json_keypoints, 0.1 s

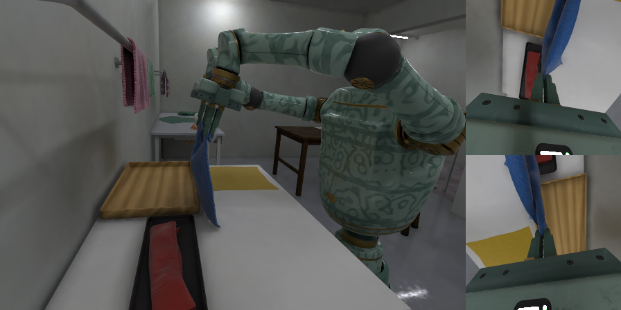R 609 -107 270, 26 6 -96, 97 0 26, 4. L 608 83 277, 25 -6 -97, -97 -1 -25, 4. Base. Camera 693 702 386, -23 -94 -26, -97 22 6
{"right": {"points": [577.9, -114.1, 385.8, 597.3, -106.7, 266.9, 620.8, -106.6, 273.3]}, "left": {"points": [578.1, 90.6, 392.9, 596.6, 82.8, 274.0, 620.3, 83.1, 280.2]}, "base": [0.0, 0.0, 0.000]}

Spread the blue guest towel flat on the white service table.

{"right": {"points": [578.2, -114.3, 385.7, 597.0, -106.8, 266.7, 621.6, -106.7, 273.3]}, "left": {"points": [577.9, 90.8, 393.0, 595.9, 83.1, 273.9, 620.6, 83.3, 280.4]}, "base": [0.0, -0.1, 0.000]}
